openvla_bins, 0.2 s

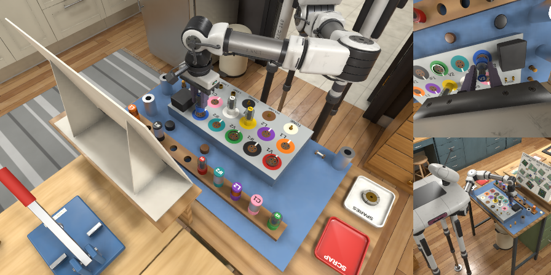R -21 -111 814, 0 60 80, -75 -53 40, 25. Base. Camera 1572, 0 -59 -80

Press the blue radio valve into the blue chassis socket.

128 128 128 128 128 128 3 128 128 128
